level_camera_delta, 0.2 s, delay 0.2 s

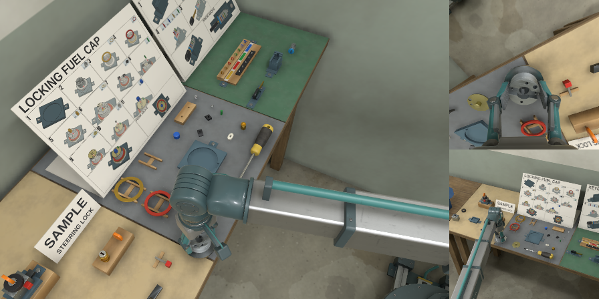R -53 803 319, 0 100 0, -78 0 -63, 53. Base. Camera 828, 1 81 58, 100 -1 0

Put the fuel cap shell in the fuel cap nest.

R500475539500561500492
